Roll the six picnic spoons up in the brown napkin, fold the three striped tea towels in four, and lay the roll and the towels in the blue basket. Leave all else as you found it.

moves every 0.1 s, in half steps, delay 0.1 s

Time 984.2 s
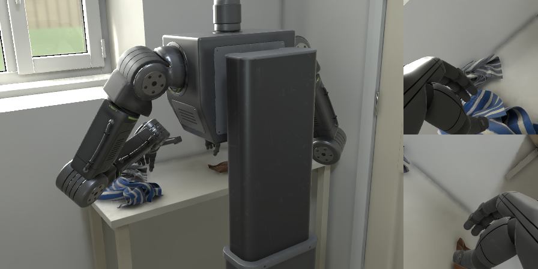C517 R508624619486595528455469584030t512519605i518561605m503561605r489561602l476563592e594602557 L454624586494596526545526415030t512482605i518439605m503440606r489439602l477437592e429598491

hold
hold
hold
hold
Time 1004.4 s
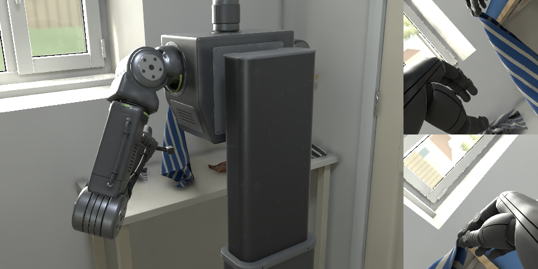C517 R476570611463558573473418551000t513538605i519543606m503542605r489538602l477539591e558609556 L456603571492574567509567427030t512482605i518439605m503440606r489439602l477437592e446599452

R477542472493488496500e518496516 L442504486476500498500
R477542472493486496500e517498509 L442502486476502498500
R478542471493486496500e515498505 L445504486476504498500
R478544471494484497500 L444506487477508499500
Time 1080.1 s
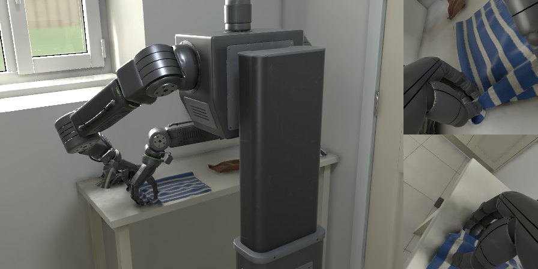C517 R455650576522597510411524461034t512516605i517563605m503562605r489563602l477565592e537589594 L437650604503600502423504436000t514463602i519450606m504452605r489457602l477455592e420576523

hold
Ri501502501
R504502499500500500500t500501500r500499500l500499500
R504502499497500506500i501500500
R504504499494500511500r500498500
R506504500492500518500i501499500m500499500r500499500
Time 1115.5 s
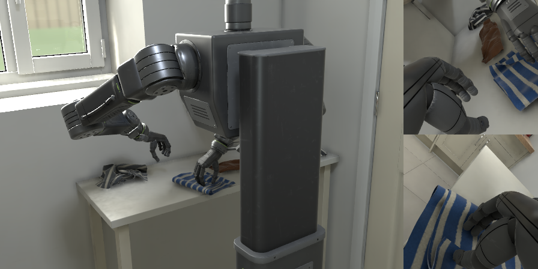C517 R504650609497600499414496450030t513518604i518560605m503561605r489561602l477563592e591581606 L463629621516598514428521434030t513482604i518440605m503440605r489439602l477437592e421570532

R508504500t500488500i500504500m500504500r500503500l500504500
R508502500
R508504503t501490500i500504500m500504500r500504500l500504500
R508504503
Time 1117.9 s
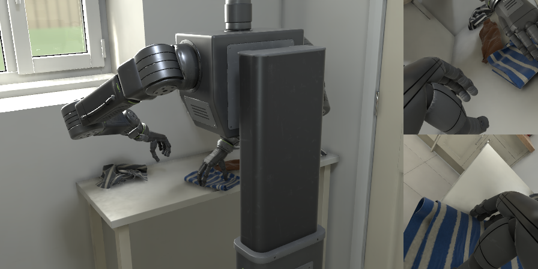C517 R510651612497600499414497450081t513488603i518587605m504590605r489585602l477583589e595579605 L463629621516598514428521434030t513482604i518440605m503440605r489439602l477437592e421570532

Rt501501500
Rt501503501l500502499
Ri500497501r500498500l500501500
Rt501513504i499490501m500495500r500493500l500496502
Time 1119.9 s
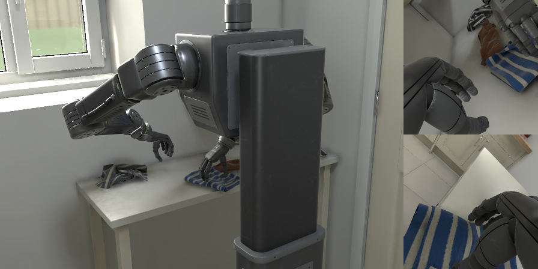C517 R511645611496600498413496451067t513498605i517577606m504579605r489577602l477578590e598577606 L467629621515598514427521435030t513482604i518440605m503440605r489439602l477437592e421570533

R534470507498518504500t499497498i500500499m500495500r500497500l500497501 L530494502497506506500
R538470508498518504500t499499498i500498500m500495500r500496500l500496501 L531494504496506504500
R541472511498520504500t500507499i500495500r500495500l501493501 L531492504496506504500
R542472510498520504500t500509500i500495500m500495500r500495500l500495500 L530492502496504504500
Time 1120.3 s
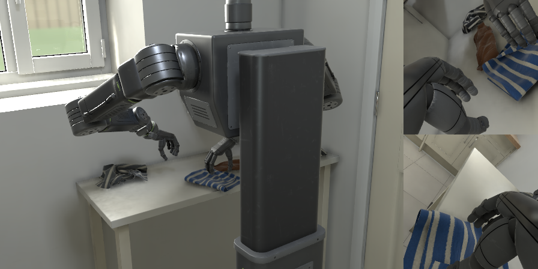C517 R516640612494600498409494459059t512503605i517574605m504574605r489573602l477575592e605572605 L471628621513598512425518437030t513482604i518440605m503440605r489439602l477437592e423568536

R541472508498520504500t500504500i500495500m500495500r500495500l500496500 L530492502497504506500
R541472508498518504500t500505500i500495500m499494500r500495500l500496500 L530494502497504506500
R539472510498518504500i500495500m499495500r500495500l500496500 L530494502497506506500
R539474510498518504500t500504500i500495500m500495500r500495500l500496500 L528494504496506504500
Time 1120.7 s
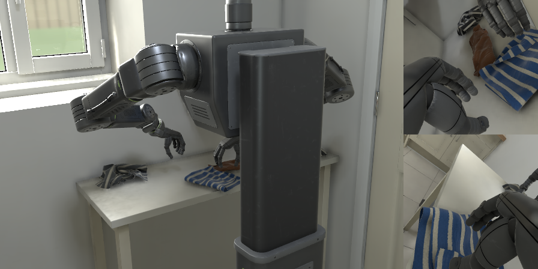C517 R524635614491600498405491470045t512510605i517567605m504568605r490567602l477568592e613565603 L477627622510599509422514438030t513482604i518440605m503440605r489439602l477437592e425567539

R528480506497514503500t500504500i500495500m500495500r500495500l500496500 L520494501496504504500
R516488502499508501500t500504500m500496500r500497500
Rt500501500i500499500m500499500
Rt500507499i500496499m500498499 L500498497
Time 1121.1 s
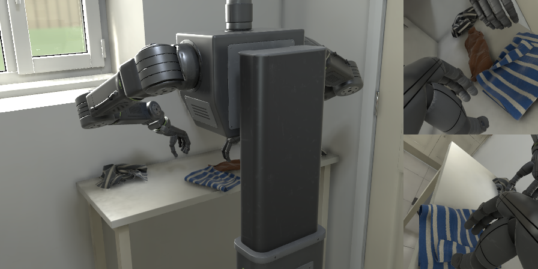C517 R529632616489599497403489479034t513515605i517561605m503562605r490561602l477563592e618560601 L480626623508599506420510440030t513482604i518440605m503440605r489439602l477437592e427566542

Rt500501500i500499500m500499500
R500500497t501507499i500496500m500497500r500498500l500498500 L500498497501500499500t500499501i500502500m500502500r500502500l500501500
R499504501500502506500t500501500i500499500 L512506486507494493500t500498500m500501500l500502500e492506488
R497508506498504513500t500506499i500498499r500496500l500496500 L525514474516488485500t501492499i500505499m500502499r500504500l500504500
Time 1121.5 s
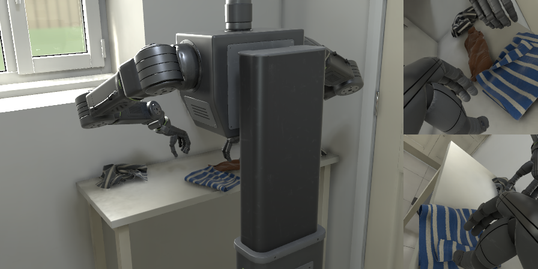C517 R529632616489599497403489479028t513519604i517559605m503560605r490561602l477562592e619560601 L480626623508599506420510440030t513482604i518440605m503440605r489439602l476438592e427566543

R494510508498506518500t500499500i501500500m500499500r500499500l500499500 L536520460522484479500t500497500i500503500m500503500
R495512510498508521500t500501500r500496500l500496500 L541522456525482477500t500496500i500502500m500501500r500505500l500504500
R494514511499508523500t500506499i500497500m500498499 L542522455523480475500t499502501r500501500l500502500
R495514510497508523500t500501500i500498500m500496500r500497500l500497500 L544522456525480474500t500497500i500504500m500505500r500504500l501504500
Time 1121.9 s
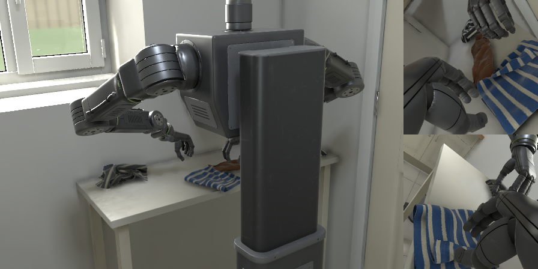C517 R528633618480598496404480482024t513522604i518558605m503558605r490558602l477559592e619561600 L486629618517597518427524436021t513477604i518444605m503443605r489443602l476442592e424570536

R494514511497508523500t500502500i500496500m500495500r500497500l500497500 L547522456525480474500t500496500m500505500
R495514510498508521500t500501501r500496500l500496500 L547522456525482474500t500495500i500505500r500505500l500504500
R493514507498508521500i500496500m500496500 L544522459523482475500t500496500m500504500l500503500
R493514504499506520500t500503500i500497500m500497500 L539524463522482479500t500497499m500501500r500503500l500503500
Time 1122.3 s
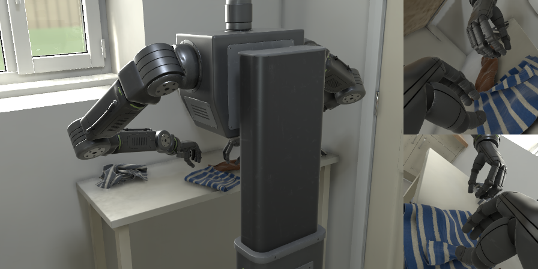C517 R527636620467594495407467487017t513525604i518554605m503554605r490553602l477555592e619567596 L494633612528590534440544433014t513474604i518448605m503447605r489447602l477446592e426583523

R489514500500504514500i500499500m500499500 L539524471516486485500t500499500i500501500
R486514497t501509497i499496499m500498499 L536522480t500499500i500501500m500501500r500502500l500502500
R483514491t500499500i500501500m500501500 L534520490t500493498i500504499m500502499
R482512490t500505499i500497500m500498500 L534520492t500498500i500503500m500503500r500502500l500502500
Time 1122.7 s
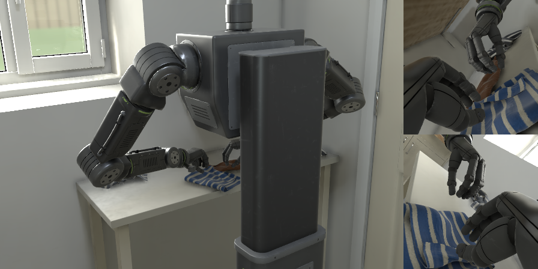C517 R525638620458591496410458490010t513529604i518551605m503551605r490551602l477553592e618572593 L501637607533583545451556433010t513472604i518450605m503448605r489451602l477449592e436596512

R482512487t501510497i500495498m500497499 L533520494t500498500i500501500m500501500
R482512487t502517494i499491497m500495498e489508505 L534520492t500495499i500503499m500501500r500504500l500504500
R482512487t499495502i500502501m500501501 L533518494t500499500i500503500m500503500r500504500l500505500
R483512488 L534518495t500498501i500504501m500504501r500505500l500505500
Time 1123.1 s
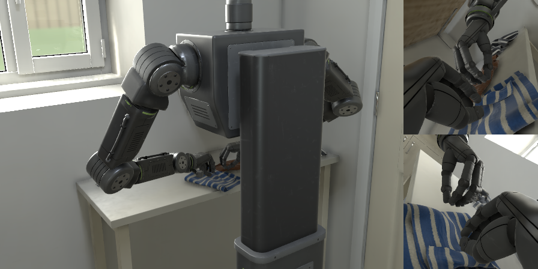C517 R522641619458591496410458490000t514538601i517547603m503548604r490551602l477553592e616575593 L507641606533583546451556433003t513468604i518453605m503451605r489453602l477451592e441600511

R488508490 L524514496i500503501m500504501
Rm500501500 Lt500498501i500504500m500505500
Lt500497499i500505499m500502499
Lt501489496i499508497m500504498
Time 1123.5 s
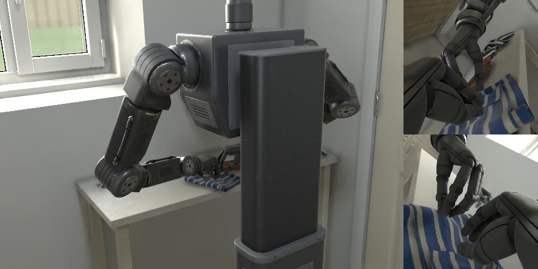C517 R519642617458591496410458490009t512529604i518550605m503550605r490551602l477553592e615576593 L512643606533582546451557433000t513466605i518456606m503455606r489458602l477456592e446602511

Lt501484494i499508497m500504498
Lt501494499i499503499m500501500
Lt501497499
hold
Lt501497499i500503499
Lm500501500
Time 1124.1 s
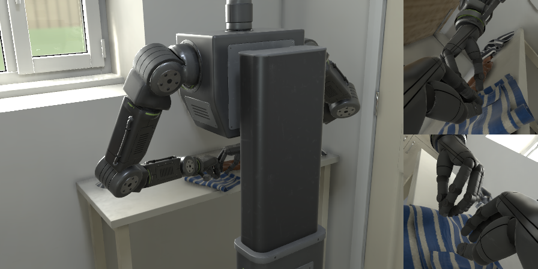C517 R519642617458591496410458490009t512528604i518550605m503551605r490551602l477553592e615576593 L512643606533583546451556433000t512465604i518457606m503458605r489458602l477456592e446602511

Lt501496499
hold
L499500496t501497499
hold
hold
hold
hold
hold
hold
Li500501499
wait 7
Lt500496498
Lt500497498
Lt501496498
hold
R499502496 L500500497
R497508497 L500506497
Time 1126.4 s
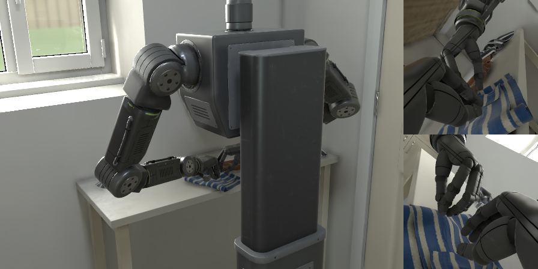C517 R519642617458591496410458490009t512528604i518550605m503551605r490551602l477553592e615576593 L512643606533583546451556433000t512466604i518459605m503458605r489458602l477456592e446602511

R497512497 L499512499i501500500
R497514497 L499516499
R497514494499502501500 L499516499499500501500
R497516494 L500516497t500496499
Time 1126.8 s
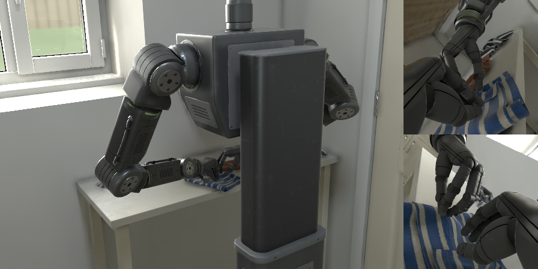C517 R519644617458591496410458490009t512528604i518550605m503551605r490551602l477553592e614578593 L512645606533583546451556433000t512466604i518459605m503458605r489458602l477456592e446602511

R497514494 L500514497
Li499502499r500503500l500501500
Lt502489497i499506498m500502499r500504500l500504500
Lt503482493i498509496m500504498
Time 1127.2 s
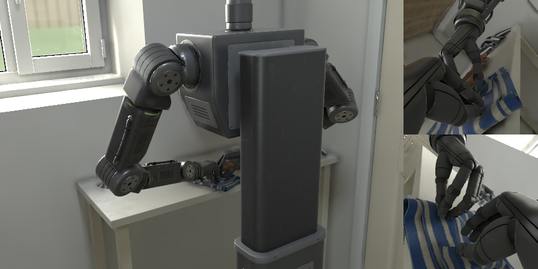C517 R519647617458590496410457491009t512528604i518550605m503551605r490551602l477553592e613580591 L512648606533583545451556433000t511466604i519459605m503458605r489458603l477456592e446601512

Lt503479490i498510495m501505497
Li498511495
Lt504482492
Li499512495m500506497
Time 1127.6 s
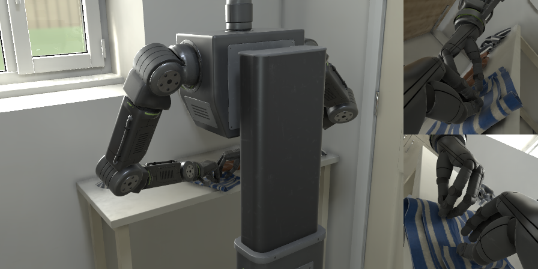C517 R519647617458590496410457491009t512528604i518550605m503551605r490551602l477553592e613580591 L512648606533583545451556433000t510461603i517459605m504458605r489462602l477460592e446601512

L500502497i501514494
L500504497
L500506497
L499504499i499511495
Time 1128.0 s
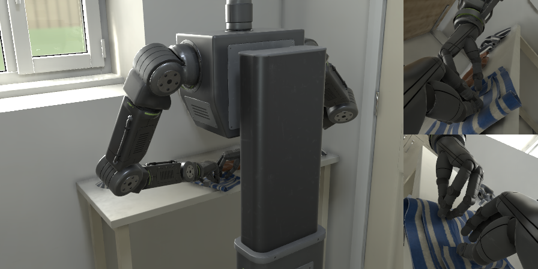C517 R519647617458590496410457491009t512528604i518550605m503551605r490551602l477553592e613580591 L512648606533583545451556433000t510460603i517460605m503457606r489462602l477460592e446601512

L499504499
L500504497
L500506497
L500506497
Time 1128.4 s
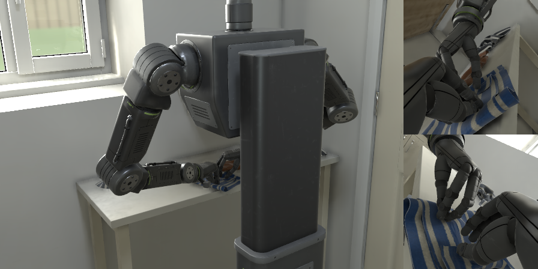C517 R519647617458590496410457491009t512528604i518550605m503551605r490551602l477553592e613580591 L512649606533583545451556433000t510460603i517460605m503457606r489462602l477460592e446601513

L499506499
L499504499
L499504499
L500504497
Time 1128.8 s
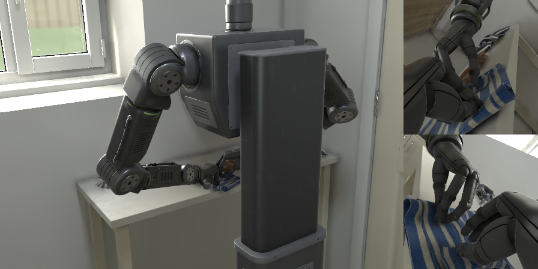C517 R519647617458590496410457491009t512528604i518550605m503551605r490551602l477553592e613580591 L512651606533583545451556433000t510460603i517460605m503457606r489462602l477460592e446601514

L500504497
L500504497
hold
hold
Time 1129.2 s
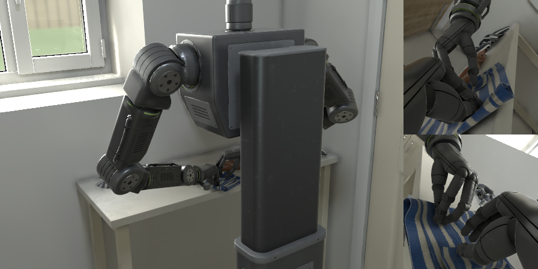C517 R519647617458590496410457491009t512528604i518550605m503551605r490551602l477553592e613580591 L512651606533583545451556433000t509460603i517461605m503457606r489462602l477460592e446601514

hold
R499500499 L499504499
R499502499
hold
R500502500
R501502499
R500504497
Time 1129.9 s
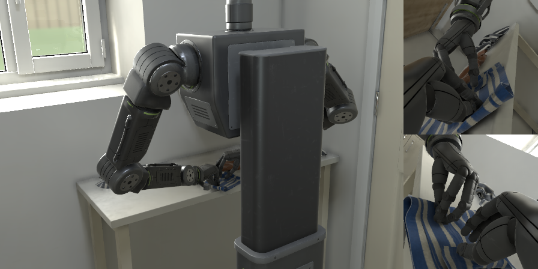C517 R519647617458590496410457491009t512528604i518550605m503551605r490551602l477553592e612580591 L512651606533583545451556433000t510459603i517461605m503457606r489462602l477460592e446601514

hold
R499502499
R503502503
R507502507
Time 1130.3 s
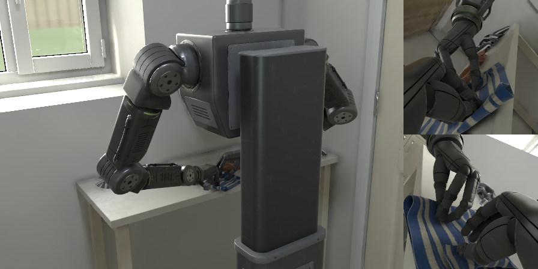C517 R519648617458590496410457491009t512528604i518550605m503551605r490551602l477553592e612581591 L512651606533583545451556433000t510459603i517461605m503457606r489462602l477460592e446601514

R511504512
R512504513
R512502513
R512502510t500499500
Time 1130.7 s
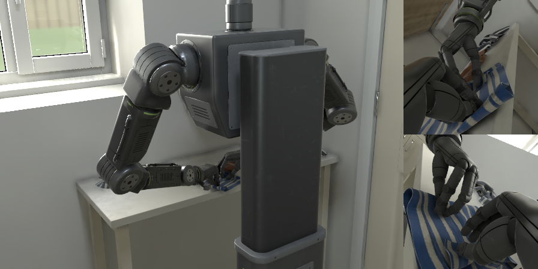C517 R520649619457590495410457491009t513529604i518550605m503551605r490551602l477553592e612581591 L512651606533583545451556433000t510459603i517461605m503457606r489462602l477460592e446601514

R514504512
R514504512
R511504512t500497501
R511504512t500496501
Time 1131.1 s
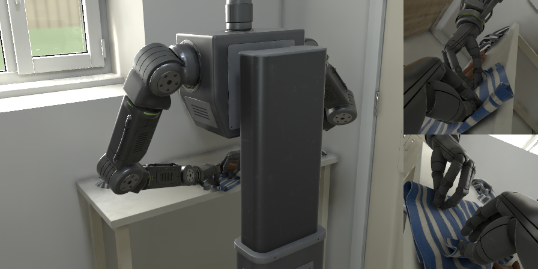C517 R523649621458590496410457491007t513530604i518550605m503551605r490551602l477553592e612581591 L512651606533583545451556433000t510459603i517461605m503457606r489462602l477460592e446601514

R511504512
R512502513t499494501
R512502513t498493502
R512502513t498492502
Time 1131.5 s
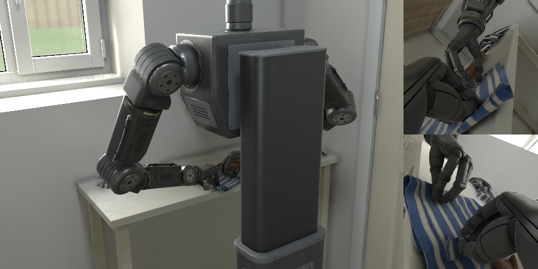C517 R525650623457590496410457491006t514531603i518550605m503551605r490551602l477553592e612581591 L512651606533583545451556433000t510459603i517461605m503457606r489462602l477460592e446601514

R512504513t497492502
R514504512t497492502
R514504512t497492501
R512502513t498493501
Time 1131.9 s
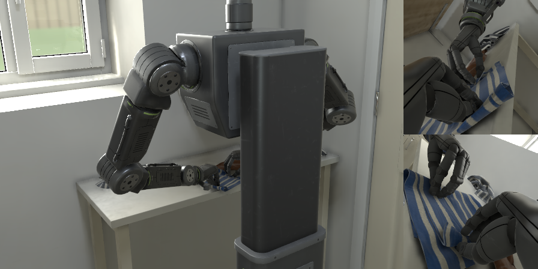C517 R527650626457590496410457491008t513530604i518550605m503551605r490551602l477553592e612581591 L512651606533583545451556433000t510459603i517461605m503457606r489462602l477460592e446601514

R512502513 L500504497
R512500513
R512502513t497491502
R512502513
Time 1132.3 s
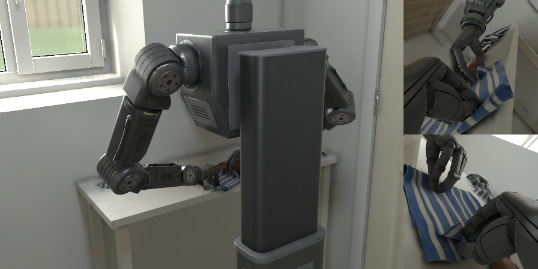C517 R529650628457590495410457491008t514530604i518550605m503551605r490551602l477553592e612581591 L512651606533583545451556433000t510459602i517461605m503457606r489462602l477460592e446601514

hold
R505502506t496490501
hold
hold
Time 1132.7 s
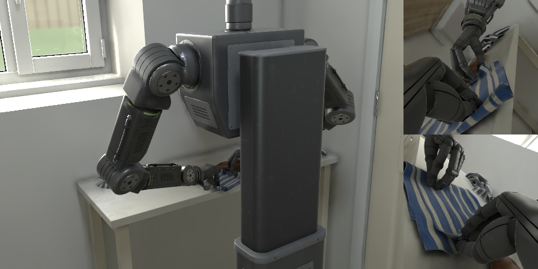C517 R530650630457590495410457491008t514530604i518550605m503551605r490551602l477553592e612581591 L512651606533583545451556433000t510459602i517460605m503456606r489462602l477460592e446601514

Rt495489502
hold
hold
hold
Rt495489502
hold
hold
Rt495488501
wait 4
Rt495488502
hold
hold
hold
Rt495487501
hold
hold
hold
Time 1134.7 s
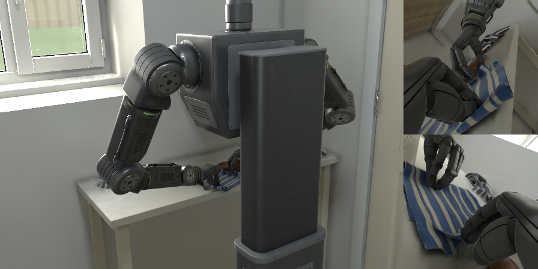C517 R530650630457590495410457491010t513528604i518550605m503551605r490551602l477553592e612581591 L512651606533583545451556433000t510459602i517460605m503456606r489462602l477460592e446601514

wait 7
Rt495488502
hold
R506498503
R511494509501498499500
R515488513
R514484512502498496500t497492501
R510478507503500492500t499496500
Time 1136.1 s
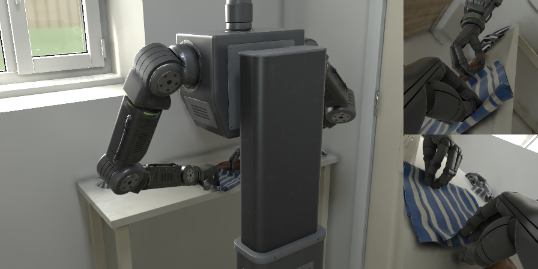C517 R532649631458591495410458491017t509520606i518550605m503551605r490551602l477553592e612580592 L512651606533583545451556433000t510459602i517461605m503457606r489462602l477460592e446601514

R504474502502500487500t502504499
R501472499502500484500t504508499
R500472497502500482500t504508499
R499470496502500482500t502506499
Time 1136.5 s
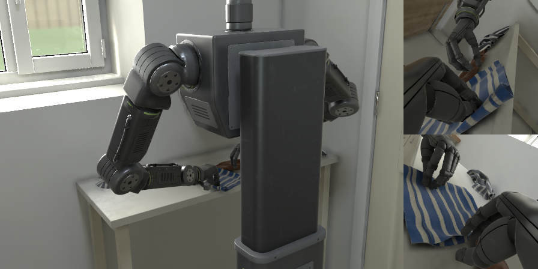C517 R533645632465594497407465490014t511523605i518550605m503551605r490551602l477553592e615575594 L512651606533583545451556433000t510459602i517461605m503457606r489462602l477460592e446601514

R499470496502500482500
R499478496502500487500
hold
hold
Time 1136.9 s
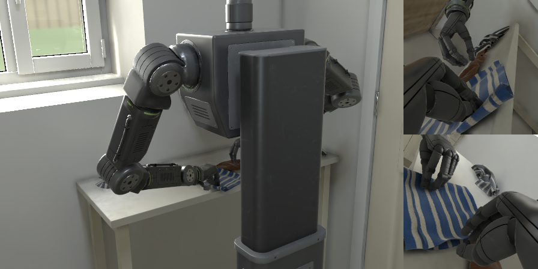C517 R533641632474597498404474490010t512528604i518550605m503551605r490551602l477553592e617569597 L512651606533583545451556433000t510459602i517461605m503457606r489462602l477460592e446601514

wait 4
R497498497
hold
hold
hold
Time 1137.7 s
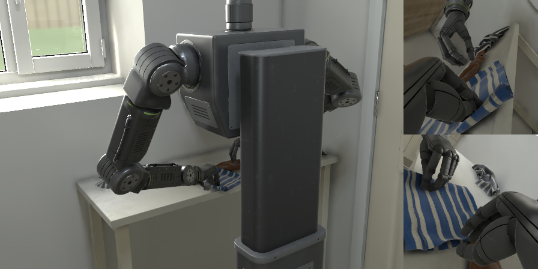C517 R533641632475597498404474490010t512528604i518550605m503551605r490551602l477553592e617568597 L512651606533583545451556433000t510459602i517461605m503457606r489462602l477460592e446601514

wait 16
R495492494500506497500t500498500i500502500m500502500r500502500l500502500 L496490496t505485493
R489486488500514494500t500497500i500503500m500503500r500503500l500503500 L492478494t504492496i500506497m501504497r500498500l500498500
R486482485499518493500t500497500i500504500m500504500r500503500l500503500 L487466493t503504501i501496500m500498499r500495499l500493500
R484480483499520493500r500502500 L486460491499500499500t503507502i501494501m500499499r500494500l500495500
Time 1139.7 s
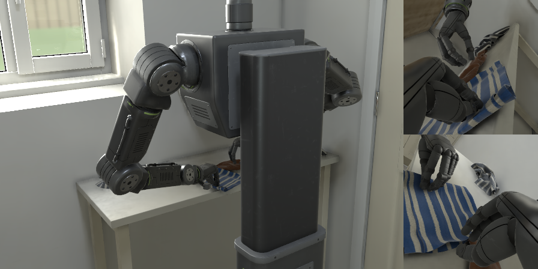C517 R533640631476597498403476493013t512526604i518552605m503552605r490553602l477554592e617567598 L511650606533583545451556433000t510459603i517461604m503456606r489461602l477460592e446601513

R482484481499520493500t500497500i500503500m500503500r500503500l500503500 L479462490497500500500t503512502i500490501m500494500r500489500l499488501
R481484482500522494500 L471464492496498501500t503508502i500495501m500498500r500494500l500496500
R479490481499522496500t500497500i500503500m500503500r500503500l500503500e498478516 L459466492493496504500t501508501i500493500m500494500r500493500l500494499
R478492482497522494500e495486513 L448466491490496507500t500503500i500498500m500498500r500498500l501498499
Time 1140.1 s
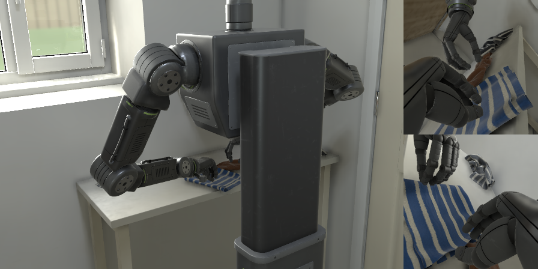C517 R530637629480598501402480505020t512523604i518555605m503556605r490556602l477558592e618563599 L508644604532584544451554432004t512469604i518452605m503452605r489452602l476450593e443600510

R475496482497522494500t501497500i500503500m500502500r500503500l500503500 L439468491487494510500t500505500i500495500m500496500r500495500l501495500
R475496482497524494500m500502500 L434468491486494508500t500502500i500498500m500499500r500498500l500497500
R474498481499524493500t500497500i500502500m500502500r500503500l500503500 L432470490486494508500t500504500i500496500m500496500r500496500l500496500
R475498482499524493500i500502500m500502500 L432468490486494508500t500502500i500498500m500498500r500498500l500498500
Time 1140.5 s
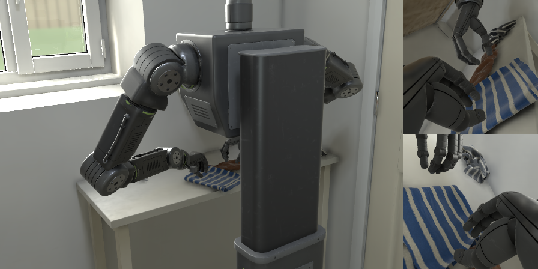C517 R526636626484599502403484518026t513520604i518559605m503558605r490559602l477561592e618562601 L498638603527588539451547427013t512473605i518448605m503448605r489447602l477446592e437598506

R475498485499524493500t500497500i500502500m500503500r500502500l500502500 L434468491487494510500t500503500i500497500m500496500r500497500l500497500
R475498485499524493500i500502500r500502500l500502500 L432468492486494511500
R475498485499524493500t500497500i500503500m500503500r500502500l500502500 L432470492486494511500t500503500i500497500m500497500r500497500l500497500
R476498484499524493500r500502500l500502500 L432470492484494509500
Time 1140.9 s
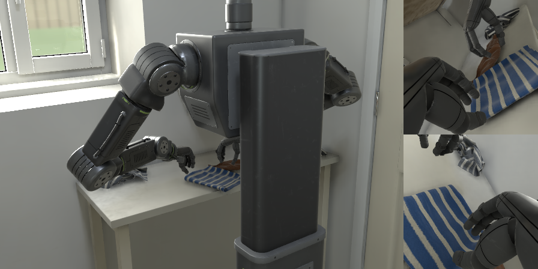C517 R522636623488599502406488532031t513518604i518561605m503561605r490562602l477563592e616569598 L486633601521592532452538421019t512476604i518445605m503445605r489444602l477443592e430593505

R476498484499524493500t500497500i500503500m500502500r500502500l500503500 L434470491486494508500t500503500i500498500m500498500r500497500l500497500
R476498484499524493500m500502500r500502500 L434468491486494508500i500498500
R476498484499524493500t500497500i500502500m500502500r500503500l500503500 L431468491487494510500t500503500i500498500m501498500r500498500l500497500
R478500485499524496500t500498500r500502500 L437470491487494510500i500498500
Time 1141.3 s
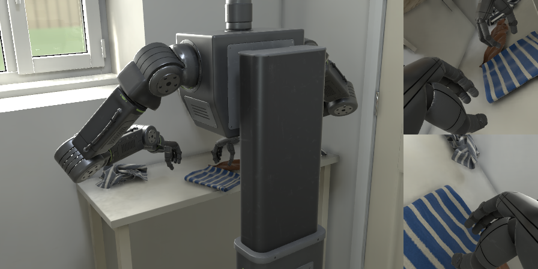C517 R518636621493600503411492545037t512515604i518564605m503564605r489564602l477566592e613576595 L474628600515596524453528417024t512479604i518442605m503442605r489441602l477440592e424587504

R483498488500516497500 L455480493490496507500l500499500
Lm500499500
L494496497
hold
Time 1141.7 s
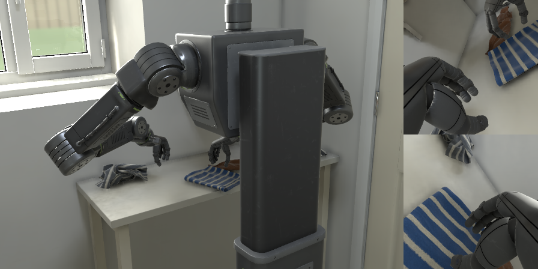C517 R515636619496600503416495554040t512513604i518565605m503565605r489566602l477568592e610581592 L465624599510598518454521414028t512481604i518440605m504441605r489440602l477438592e419583503

hold
hold
R492512494497504497500
R483526491496508496500
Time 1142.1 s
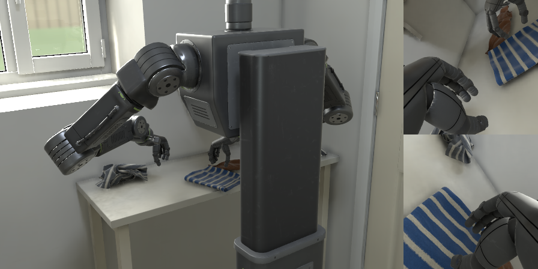C517 R515636619496600503416495554040t512513604i518565605m503565605r489566602l477568592e610581592 L465624599510598518454521414028t512481604i518440605m504440605r489440602l477438592e419583504

R479534490496512496500
R476536489496512496500
R480534491496512496500
R483532491499510496500
